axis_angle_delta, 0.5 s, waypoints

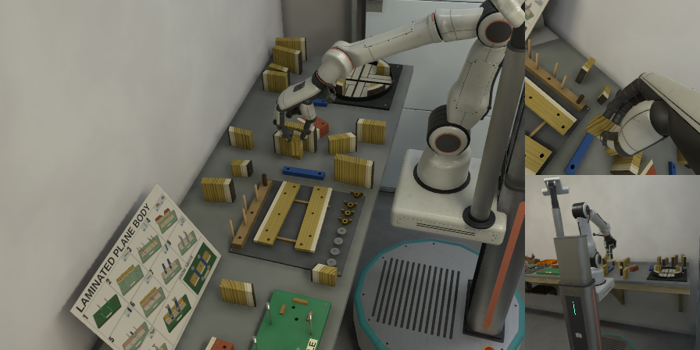R 505 64 1039, 1 2 -100, 99 13 1, 21, tips 21 44 176, 34 87 178, 9 87 178, -15 61 79, -31 60 72. Base. Camera 51 1382 2164, 30 -67 -68, -94 -32 -9

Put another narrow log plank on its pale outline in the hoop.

position: -0.7 -18.7 0.3; rotation: -0.03 0.02 -1.00 34.6; gripper: 0.7; thumb: 0.1 1.2 -0.3; index: -0.1 -0.6 -0.2; middle: 0.0 -0.6 -0.2; ring: 0.0 0.1 0.0; little: 0.1 0.0 0.0
base: 0.0 0.0 0.0
